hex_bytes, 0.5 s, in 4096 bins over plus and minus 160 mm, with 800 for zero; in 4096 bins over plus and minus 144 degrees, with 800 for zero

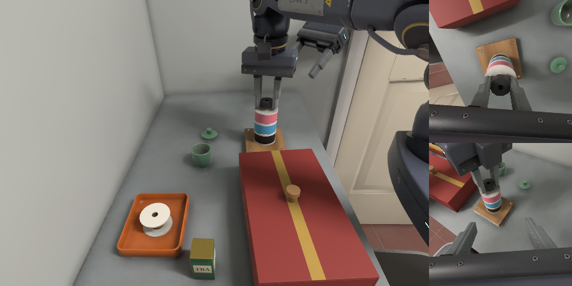R 202 247 654, -62 67 -42, -56 0 83, 78. L 106 289 559, 0 100 0, -92 0 38, 30. Base. Camera 415, -4 58 81, 100 6 0

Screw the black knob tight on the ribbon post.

80080080080080080049E800800800800800B34FFF800800800
